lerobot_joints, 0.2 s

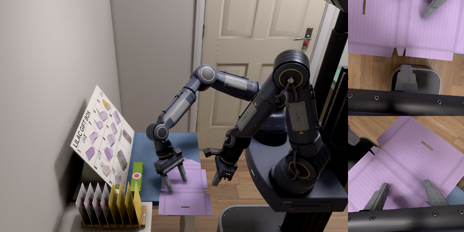R joints -11 74 29 60 -19 69 -98, 491 123 17, -35 36 -87, 71 71 0, 69. L joints -43 31 -28 138 -58 12 74, 344 129 29, 26 0 -97, 0 -100 0, 0. Torso joints 471. Base. Camera 530 928 880, -2 -83 -56, -100 2 1
{"right_j1.pos": -10.6, "right_j2.pos": 74.3, "right_j3.pos": 28.6, "right_j4.pos": 59.8, "right_j5.pos": -18.7, "right_j6.pos": 68.5, "right_j7.pos": -97.8, "right_grip.pos": 63, "left_j1.pos": -43.3, "left_j2.pos": 31.0, "left_j3.pos": -27.6, "left_j4.pos": 137.5, "left_j5.pos": -57.8, "left_j6.pos": 11.7, "left_j7.pos": 74.1, "left_grip.pos": 0, "t1.pos": 471.1, "forward.pos": 0.0, "left.pos": 0.0, "turn_left.pos": 0.0}

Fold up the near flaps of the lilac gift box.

{"right_j1.pos": -10.3, "right_j2.pos": 74.1, "right_j3.pos": 28.5, "right_j4.pos": 61.3, "right_j5.pos": -18.8, "right_j6.pos": 67.6, "right_j7.pos": -97.5, "right_grip.pos": 64, "left_j1.pos": -43.5, "left_j2.pos": 31.0, "left_j3.pos": -27.9, "left_j4.pos": 137.7, "left_j5.pos": -57.9, "left_j6.pos": 11.6, "left_j7.pos": 74.2, "left_grip.pos": 0, "t1.pos": 470.5, "forward.pos": 0.0, "left.pos": 0.0, "turn_left.pos": 0.0}
